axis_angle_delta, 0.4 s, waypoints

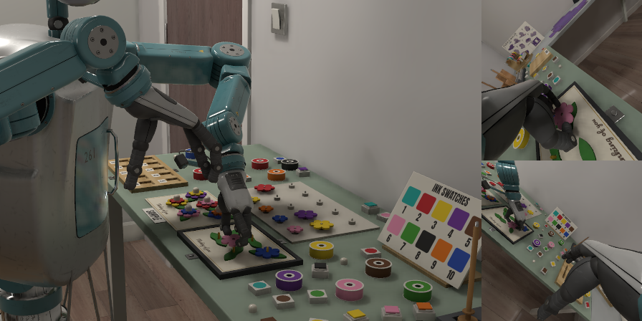R 361 -324 263, 0 0 -100, 86 50 0, 96, tips 15 -12 123, 21 106 124, 4 106 125. L 414 5 32, -1 1 -100, -50 87 1, 22, tips 17 -20 107, 17 -72 108, 6 -44 71. Base. Camera 562 -1302 564, -10 96 -27, 99 10 0

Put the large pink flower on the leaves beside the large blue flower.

left position: 0.0 0.2 -1.2; rotation: -0.62 -0.40 -0.67 0.7; gripper: 2.1; thumb: 0.0 -0.1 0.0; index: 0.0 0.1 0.0; middle: 0.0 0.0 0.0
